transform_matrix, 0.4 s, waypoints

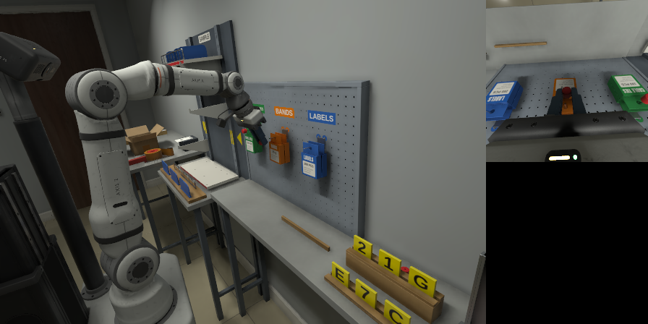R 535 177 283, 42 8 -90, -17 99 1, 17. Base. Camera 170 -624 543, 32 88 -35, 92 -38 -13
matrix: -0.891 -0.169 0.421 0.535 -0.149 0.986 0.079 0.177 -0.428 0.008 -0.904 0.283; gripper: 0.017
base: 0.000 0.000 0.000

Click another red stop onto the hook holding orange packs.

matrix: -0.892 -0.134 0.431 0.548 -0.118 0.991 0.064 0.175 -0.436 0.006 -0.900 0.291; gripper: 0.000
